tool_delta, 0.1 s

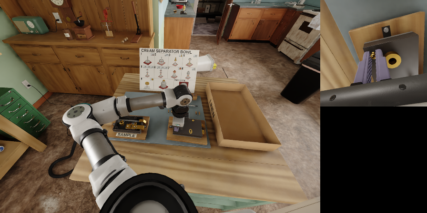R 85 536 354, 0 100 1, 17 -1 99, 10. Base. Camera 613, 0 73 69, 100 0 0

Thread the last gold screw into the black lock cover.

R500500504500500500491 B500500500
